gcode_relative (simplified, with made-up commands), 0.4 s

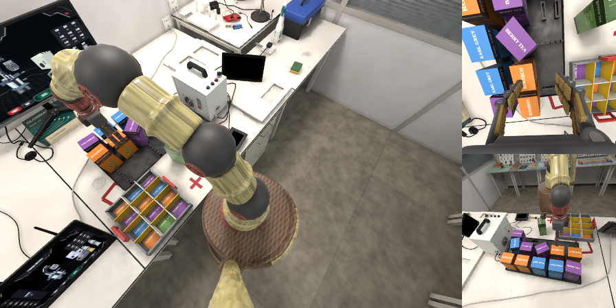R 711 30 227, 0 0 -100, -98 19 0, 74. Base. Camera 13 138 955, 23 -38 -89, -85 -53 1

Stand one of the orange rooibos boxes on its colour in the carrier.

G91 G1 X38.3 Y-3.3 Z-18.5 A-0.3 B0.0 C3.7 S74.3
